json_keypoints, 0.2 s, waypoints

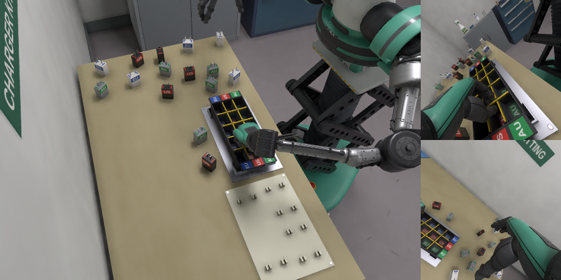R 451 -129 1131, 0 0 -100, 100 0 0, 96, tips 15 -12 123, 21 106 124, 4 106 125, -13 107 122, -28 104 102. L 482 161 843, -2 -9 -100, 13 99 -9, 1, tips 15 -38 124, 23 -54 125, 6 -54 125, -11 -43 56, -22 -42 51. Base. Camera 857 701 1751, -24 -54 -80, -92 40 0
{"right": {"points": [451.4, -128.7, 1251.4, 393.2, -128.6, 1131.5, 509.2, -128.7, 1131.3], "thumb": [14.9, -12.0, 123.1], "index": [21.1, 105.6, 124.2], "middle": [3.9, 106.3, 125.3], "ring": [-12.6, 106.7, 121.6], "little": [-28.1, 104.3, 102.2]}, "left": {"points": [484.7, 171.7, 962.5, 483.8, 171.2, 842.1, 481.0, 150.7, 844.0], "thumb": [14.6, -38.0, 124.4], "index": [23.2, -53.9, 124.6], "middle": [6.2, -53.8, 124.9], "ring": [-10.5, -42.8, 55.7], "little": [-22.0, -41.9, 50.7]}, "base": [0.0, 0.0, 0.000]}

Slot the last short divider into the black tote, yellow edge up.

{"right": {"points": [451.1, -128.3, 1252.0, 393.0, -128.2, 1132.1, 509.0, -128.4, 1131.9]}, "left": {"points": [483.8, 171.9, 962.9, 483.1, 173.3, 842.3, 479.9, 149.3, 844.4], "thumb": [14.6, -36.0, 124.4], "index": [24.2, -56.9, 124.6], "middle": [6.3, -55.1, 124.8], "ring": [-10.7, -43.0, 55.4], "little": [-21.5, -41.7, 50.9]}}
